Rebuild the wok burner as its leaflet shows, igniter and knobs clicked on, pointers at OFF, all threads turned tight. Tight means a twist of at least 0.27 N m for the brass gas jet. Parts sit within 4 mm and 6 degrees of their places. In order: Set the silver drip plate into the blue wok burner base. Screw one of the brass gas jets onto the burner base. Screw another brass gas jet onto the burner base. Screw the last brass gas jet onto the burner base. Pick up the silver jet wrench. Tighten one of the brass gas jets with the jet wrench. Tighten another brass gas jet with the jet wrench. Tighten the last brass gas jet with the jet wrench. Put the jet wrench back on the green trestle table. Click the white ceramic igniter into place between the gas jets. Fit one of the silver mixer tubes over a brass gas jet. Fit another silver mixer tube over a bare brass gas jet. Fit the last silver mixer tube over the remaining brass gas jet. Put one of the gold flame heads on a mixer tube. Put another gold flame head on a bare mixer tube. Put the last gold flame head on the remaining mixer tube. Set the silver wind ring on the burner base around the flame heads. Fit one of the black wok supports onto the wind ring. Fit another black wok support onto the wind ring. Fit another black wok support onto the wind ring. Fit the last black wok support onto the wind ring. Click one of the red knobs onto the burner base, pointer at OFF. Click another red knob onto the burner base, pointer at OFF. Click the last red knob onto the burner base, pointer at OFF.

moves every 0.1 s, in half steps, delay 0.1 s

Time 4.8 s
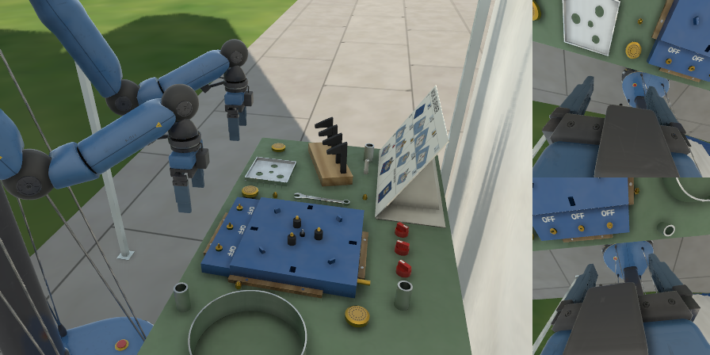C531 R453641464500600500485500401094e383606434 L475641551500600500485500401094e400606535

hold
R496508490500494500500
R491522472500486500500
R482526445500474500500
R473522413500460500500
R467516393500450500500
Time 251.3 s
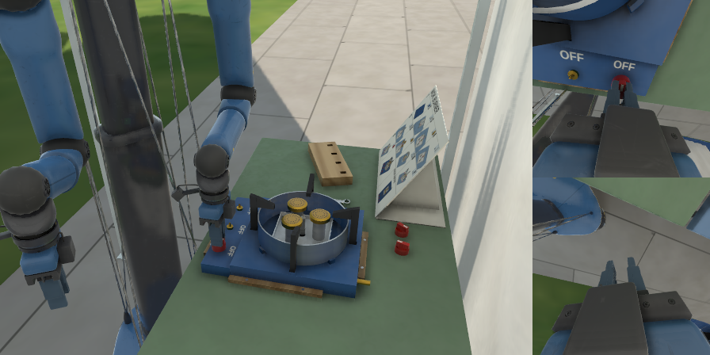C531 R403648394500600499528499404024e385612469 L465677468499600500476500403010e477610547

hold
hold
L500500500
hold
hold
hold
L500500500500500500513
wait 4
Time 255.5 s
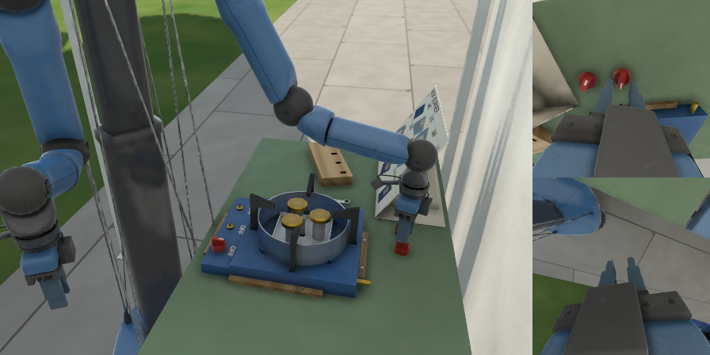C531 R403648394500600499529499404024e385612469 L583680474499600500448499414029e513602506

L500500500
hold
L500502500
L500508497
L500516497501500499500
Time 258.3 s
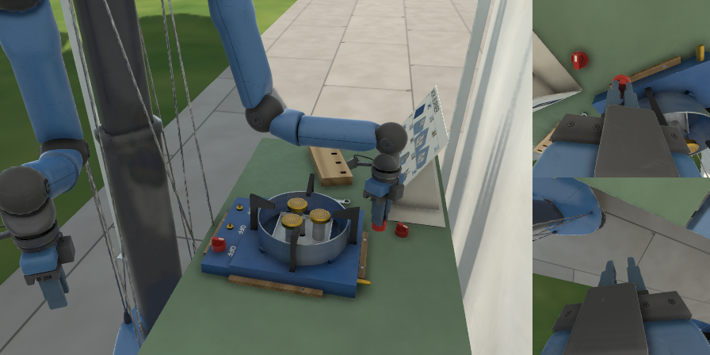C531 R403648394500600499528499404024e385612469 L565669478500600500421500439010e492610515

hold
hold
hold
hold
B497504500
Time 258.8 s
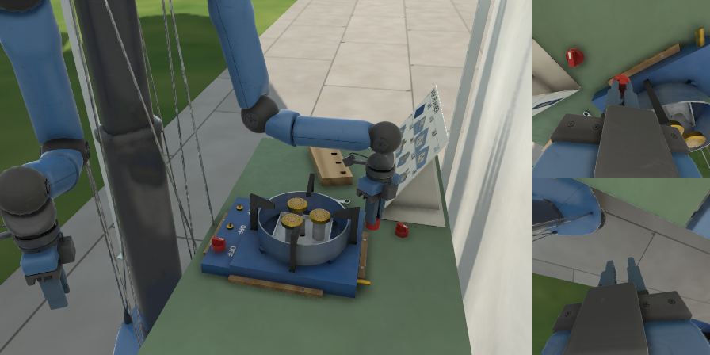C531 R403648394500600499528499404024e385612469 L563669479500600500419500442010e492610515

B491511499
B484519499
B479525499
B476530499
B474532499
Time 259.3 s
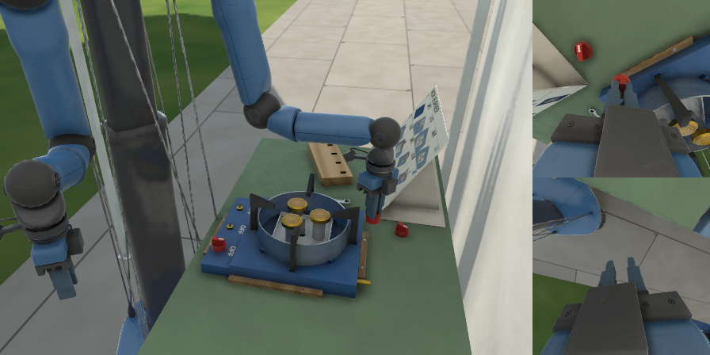C531 R405648402500600500528500404024e387612478 L565669487500600501419500442010e494610524

B472533498
B473533498
B476530499
B479525499
B484519499
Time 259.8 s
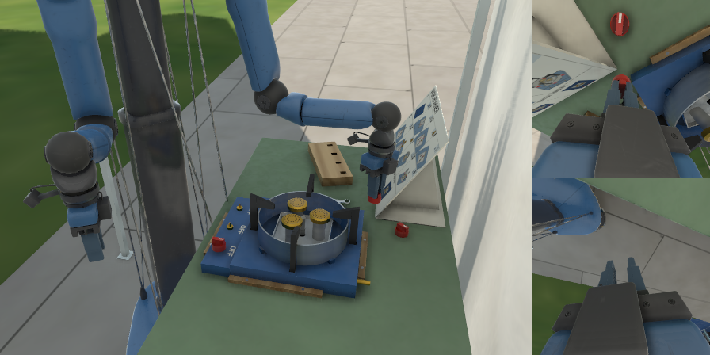C531 R410648426500600499528499404024e392612501 L571669510500600500418500442010e500610546

B490513499
hold
hold
hold
hold
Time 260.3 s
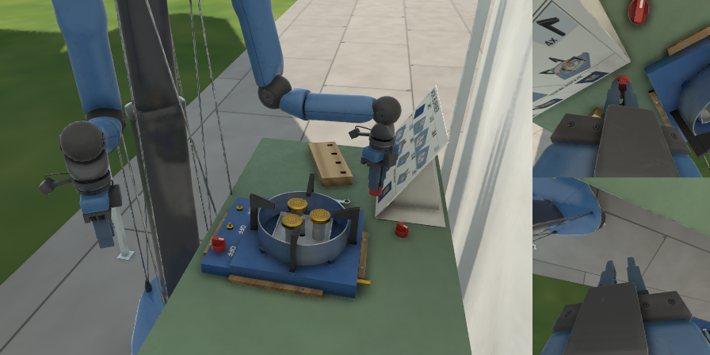C531 R412648433500600499527499404024e394612508 L573669517500600500418500443010e502610553

hold
hold
L476500508500514500500
L447500508500532500500
L417498510500550500500
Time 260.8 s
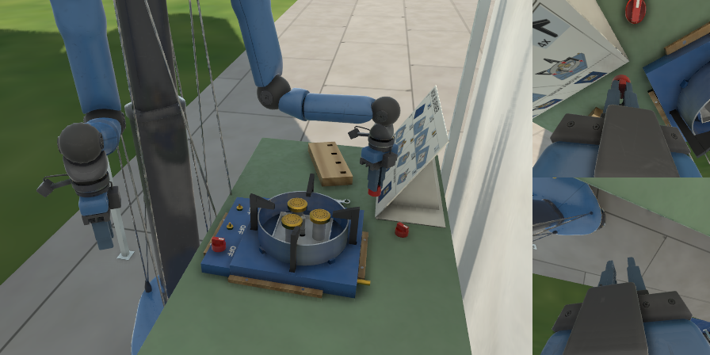C531 R412648434500600499527499404024e394612508 L571669517500600500416500446010e500611554

L396496515500562500500
L386498523500568500500
L384500526499572501500
L383500523499572501500
L383500517500570500500
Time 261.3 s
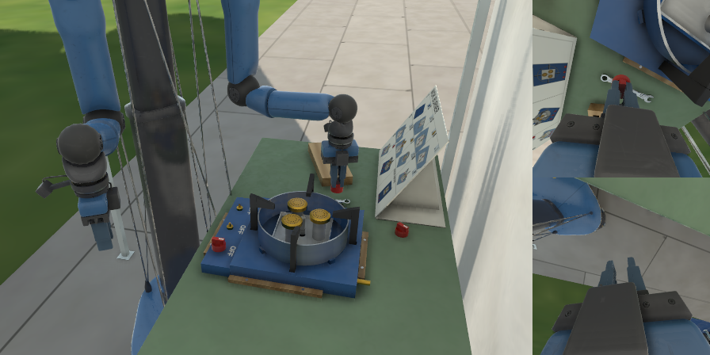C531 R411648433500600500527500404024e394612508 L543669522500600500400500502010e477612567

L384500507501570501500
L382500497500572503500
L385500486499570501500
L390500475499568501500
L395502460500568503500
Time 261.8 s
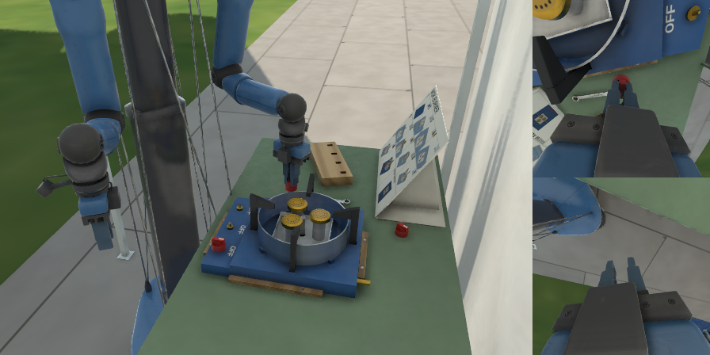C531 R411648433500600499527499404024e394612508 L507669522501600500429500570010e469606593

L402502447500568503500
L407502430500568503500
L411504420500570503500
L417506413500568503500
L429508412500564503500
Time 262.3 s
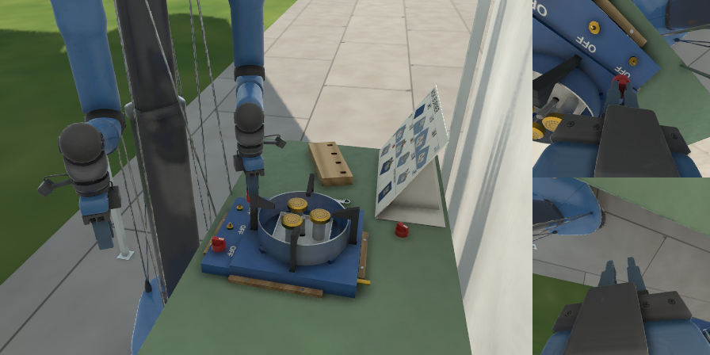C531 R412648433500600499527499404024e394612508 L481670505501600501488499599010e485611582

L448512427499550501500
L467514447499534501500
L483508471499518501500
L494502489499506501500
hold
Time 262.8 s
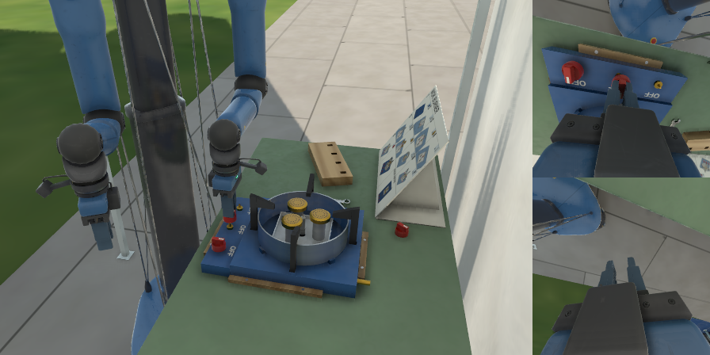C531 R411648433500600499527499404024e394612508 L471672491500600500523500597010e485613570

hold
hold
hold
hold
L501500499
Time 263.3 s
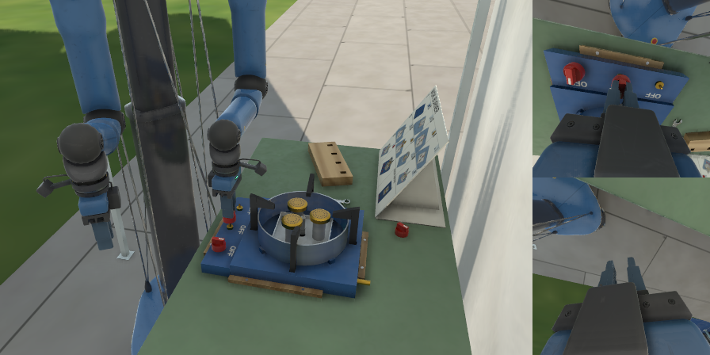C531 R411648433500600499527499404024e394612508 L471672491500600500523500597010e485613570

hold
hold
L499504499
L498512496500500497500
L498516496
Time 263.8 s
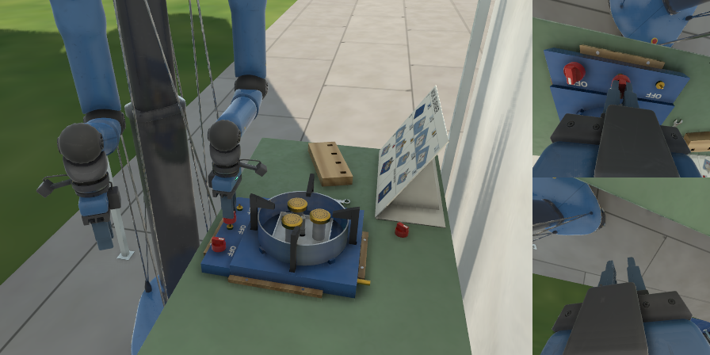C531 R412648433500600499527499404024e394612508 L471673491500600500523500597010e484613569

L499518499
L500516500
L500514500
L500516500
L499522501
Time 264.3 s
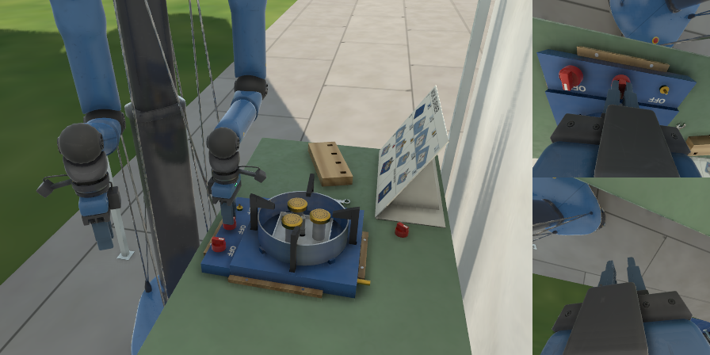C531 R412648433500600499527499404024e394612508 L471677490501600500523500597010e484613568

L499524501
L499520501
L499514501
L499506501
L499500501
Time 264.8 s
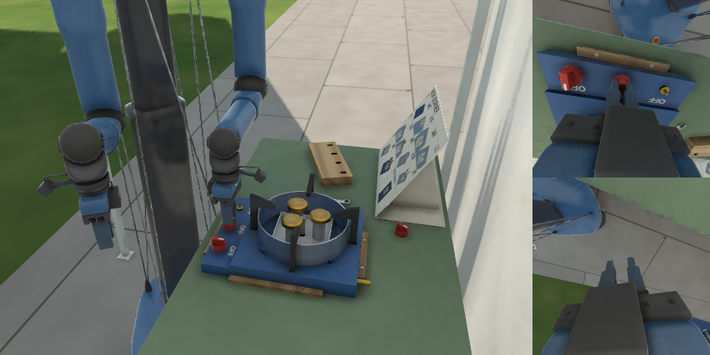C531 R412648434500600499527499404024e394612508 L471677490501600500523500597010e484613568

L499496501
hold
hold
L499498501
L499498501500500500500
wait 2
L500500500
hold
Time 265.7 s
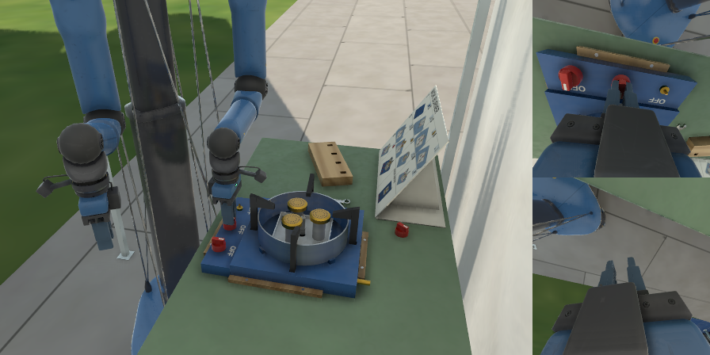C531 R412648433500600499527499404024e394612508 L471677490501600500523500597010e484613569

hold
hold
L499500501500500500513
hold
hold
hold
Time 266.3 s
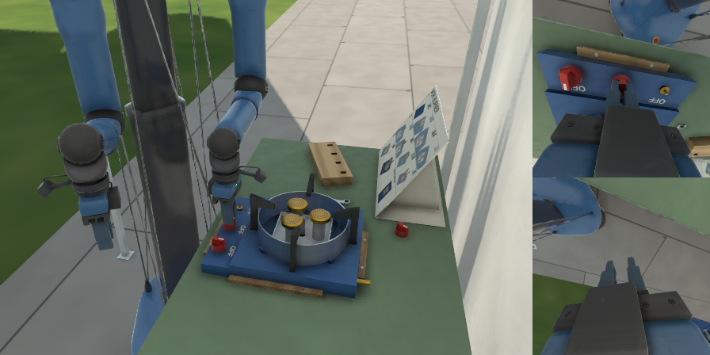C531 R412648433500600499527499404024e394612508 L471677490501600500523500597015e484613569

hold
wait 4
L501500501
hold
hold
L501496501
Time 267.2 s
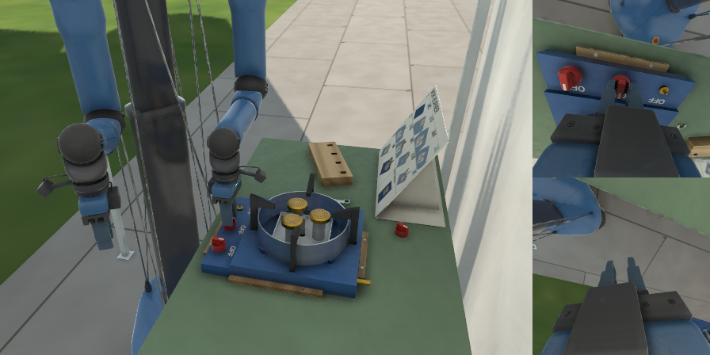C531 R411648433500600499527499404024e394612508 L471677491501600500523500597023e485613569

L500478506500498500500
L501462514500494500506
L509456541500482500500
L517456570500468500500
L529464592500456500500
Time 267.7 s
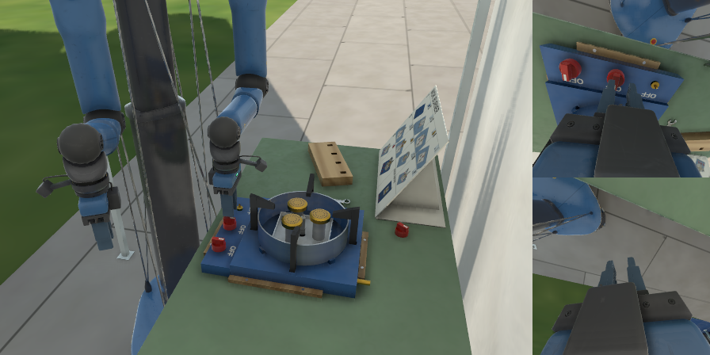C531 R411648433500600500527500404024e394612508 L472670495501600500516500599023e485612574

L541472606500448500500
L555478605501446501500
L567484595503446500500
L575490572501450499500
L578492548501456499500
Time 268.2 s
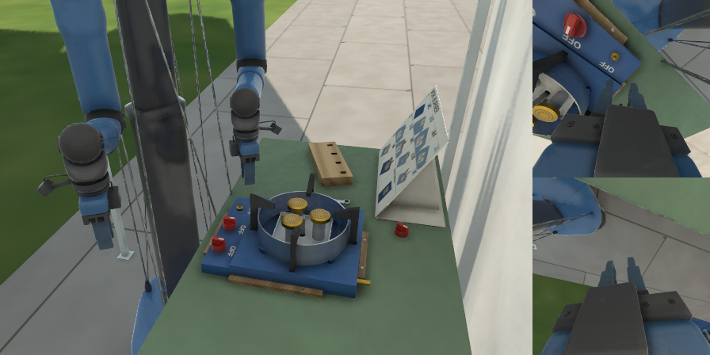C531 R412648434500600499527499404024e394612508 L487662524500600500465500594029e478603604

L583494531501458499500
L590494515501456499500
L596496502501456499500
L607498485501452499500
L615498470500448500500
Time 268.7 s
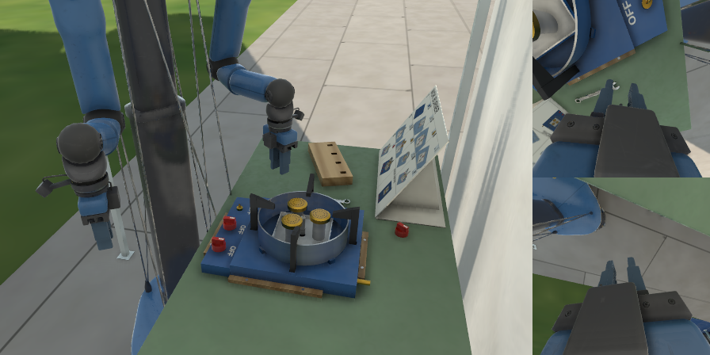C531 R411648433500600499527499404024e394612508 L508661529500600500433500574029e461605593

L617496459500446500500
L614498453501446499500
L610500446501444499500
L607500444501444499500
L605502439500446497500
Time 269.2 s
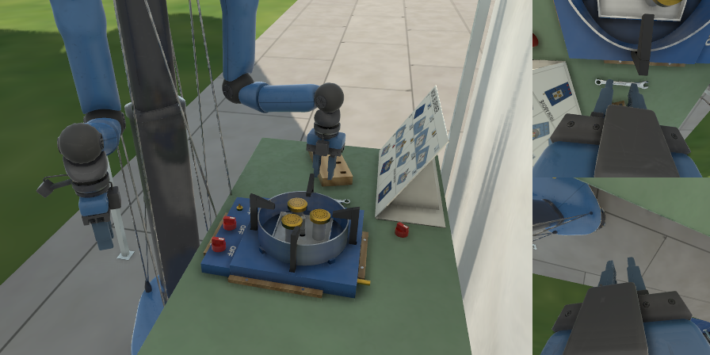C531 R412648433500600499527499404024e394612508 L538661518499600500405499531029e477612567

L604506438500446497500
L602510439499446499500
L602514439499446499500
L601524441500448500500
L597534445500450500500
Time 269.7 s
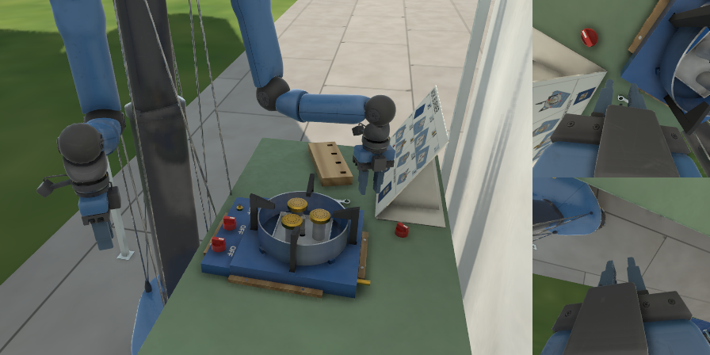C531 R412648433500600499527499404024e394612508 L567663501499600500402499479029e504609548

L583546457499456499500
L568556468500466497500
L543554480500480497500
L519546491499490499500
L504530498
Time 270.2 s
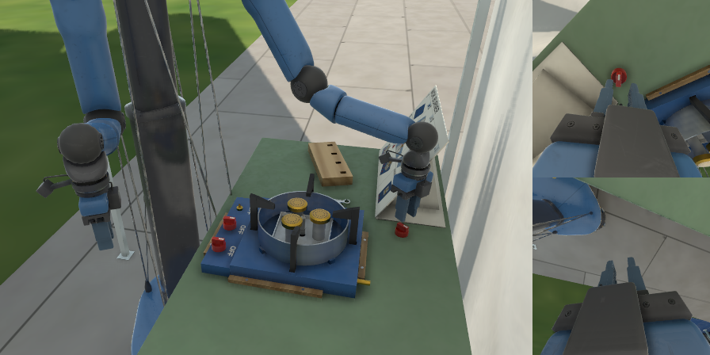C531 R412648433500600499527499404024e394612508 L589677490499600501416500445029e527596533

hold
L500500500
hold
hold
L500508503499502499500
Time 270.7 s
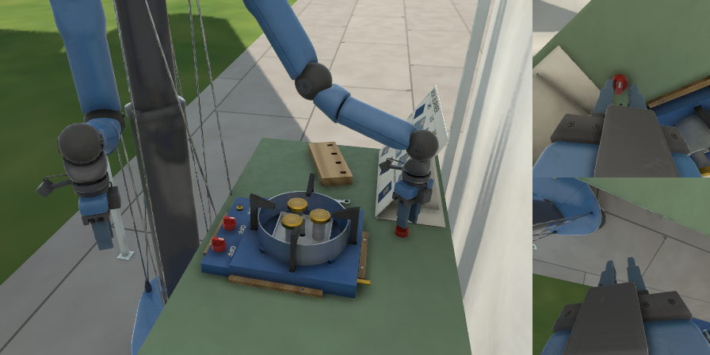C531 R411648433500600499527499404024e394612508 L589680490499600500417500444029e527596532

L499516504499504499500
L499522504
L501524501
L500520500
L500514500
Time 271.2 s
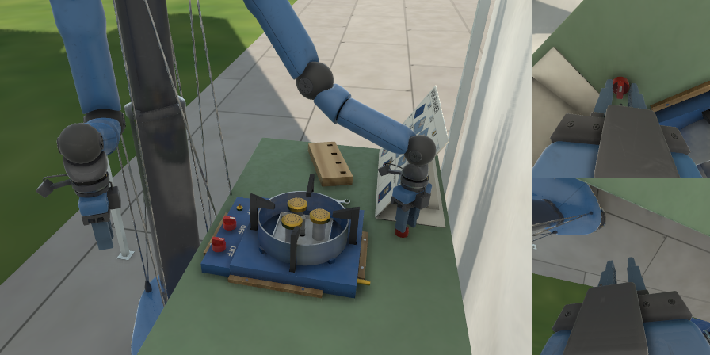C531 R411648433500600499527499404024e394612508 L589685490500600500416500446029e529594532

L500506500
hold
L499500501500500500470
hold
L500500500
hold
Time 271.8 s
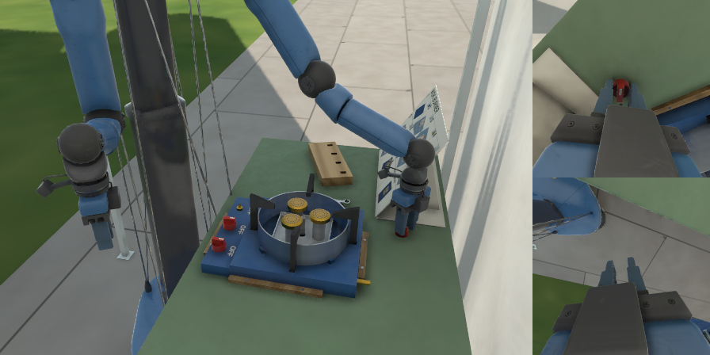C531 R412648433500600499527499404024e394612508 L589687490500600500416500446029e529594531

hold
hold
hold
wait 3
L499474501
L497448503
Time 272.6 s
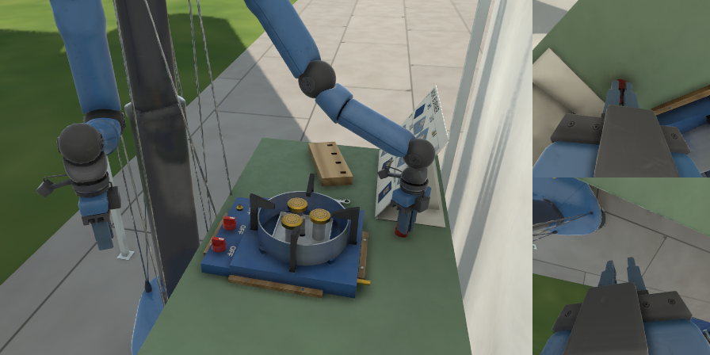C531 R412648433500600499527499404024e394612508 L589686490500600500416500446010e529594531

L485428510500496500500
L471414520500494500500
L452420532500490500500
L432434544501486501500
L417458557501482501500
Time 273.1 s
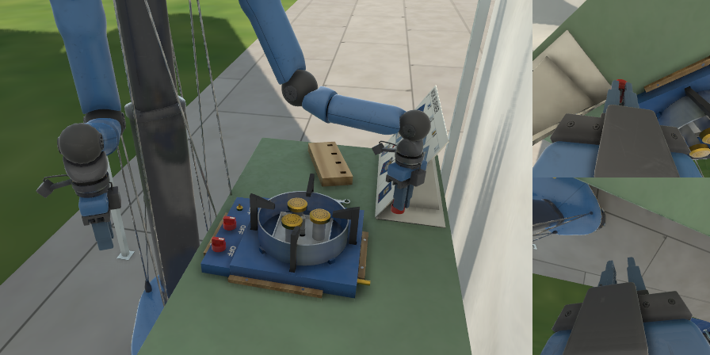C531 R412648433500600499527499404024e394612508 L581666496501600499419500441010e512606543

L408476564501480501500
L402492567501480501500
L399504568501478501500
L396510565501478501500
L393510559500478503500
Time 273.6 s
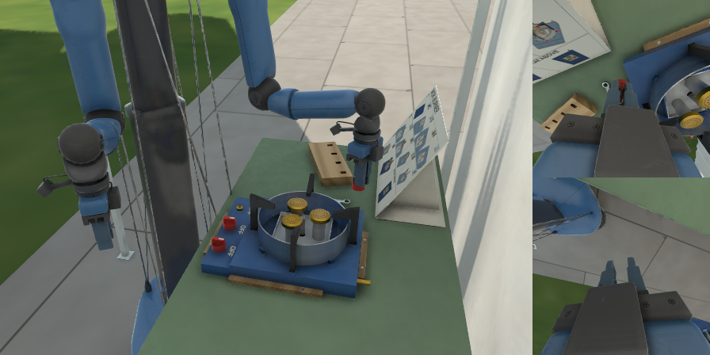C531 R412648433500600499527499404024e394612508 L558661511501600500431500428010e492612557

L390510551499478501500
L388510544500480500500
L385510533501480501500
L383512520501478501500
L383512503499478501500
